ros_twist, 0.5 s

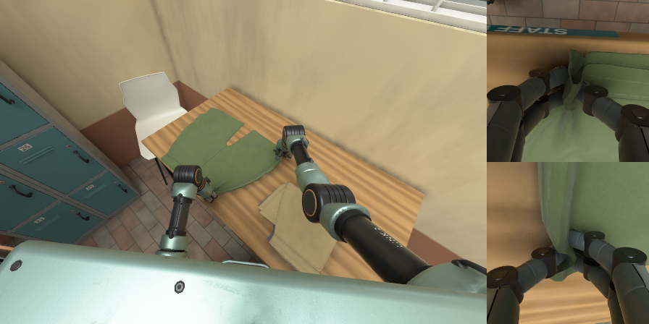R 679 -131 21, 31 1 -95, 45 88 16, 0, tips 0 -8 146, 12 5 148, -12 4 147. L 420 186 21, 16 -11 -98, 59 80 0, 2, tips 0 11 146, 12 -7 148, -12 -7 148. Base. Camera 123 7 741, 56 6 -83, 10 -99 0

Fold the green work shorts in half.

right_twist: {linear: {x: 0.005, y: 0.016, z: 0.105}, angular: {x: 0.26, y: -0.26, z: 0.00}}
right_gripper: {position: 0.000}
right_thumb: {thumb_x: 0.000, thumb_y: 0.000, thumb_z: 0.000}
right_index: {index_x: 0.000, index_y: 0.000, index_z: 0.000}
right_middle: {middle_x: 0.000, middle_y: 0.000, middle_z: 0.000}
left_twist: {linear: {x: 0.006, y: 0.004, z: 0.050}, angular: {x: -0.23, y: -0.05, z: -0.02}}
left_gripper: {position: 0.000}
left_thumb: {thumb_x: 0.000, thumb_y: -0.024, thumb_z: -0.012}
left_index: {index_x: 0.000, index_y: 0.020, index_z: -0.008}
left_middle: {middle_x: 0.000, middle_y: 0.021, middle_z: -0.008}
cmd_vel: {linear: {x: 0.000, y: 0.000}, angular: {z: 0.000}}
